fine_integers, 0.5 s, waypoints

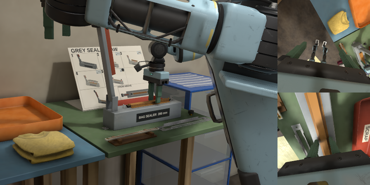R 284 -517 89, 1 1 -100, 71 -71 0, 34. L 496 20 379, 0 0 -100, 0 -100 0, 110. Base. Camera 177 868 441, 12 -97 -23, -99 -13 4
28355,-51726,8926,-28966,-12044,-158,3448,49560,2013,37945,-31408,1,-2,11000,0,0,0

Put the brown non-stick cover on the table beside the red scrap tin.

28357,-51670,8682,-29025,-12067,-281,1148,49550,2016,37974,-31409,1,-3,11000,-4,4,0
